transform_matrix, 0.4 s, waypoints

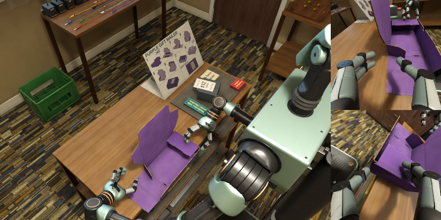R 378 -32 886, -1 79 -61, 78 39 49, 74, tips 0 -45 145, 12 43 146, -12 49 146. L 485 307 920, 17 -88 -43, -98 -13 -12, 46, tips 0 32 146, 12 -32 146, -12 -31 146. Base. Camera 21 609 2010, 42 -49 -77, -76 -65 0
right matrix: -0.621 0.784 -0.009 0.378 0.477 0.387 0.789 -0.032 0.622 0.486 -0.615 0.886; gripper: 0.074; thumb: 0.000 -0.045 0.145; index: 0.012 0.043 0.146; middle: -0.012 0.049 0.146
left matrix: -0.052 -0.983 0.174 0.485 -0.449 -0.132 -0.884 0.307 0.892 -0.124 -0.434 0.920; gripper: 0.046; thumb: 0.000 0.032 0.146; index: 0.012 -0.032 0.146; middle: -0.012 -0.031 0.146
base: 0.000 0.000 0.000

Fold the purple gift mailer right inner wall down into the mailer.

right matrix: -0.621 0.784 -0.010 0.378 0.478 0.388 0.788 -0.032 0.622 0.484 -0.616 0.885; gripper: 0.057; middle: -0.012 0.034 0.146
left matrix: -0.052 -0.983 0.174 0.485 -0.448 -0.133 -0.884 0.308 0.892 -0.124 -0.434 0.920; index: 0.012 -0.031 0.146
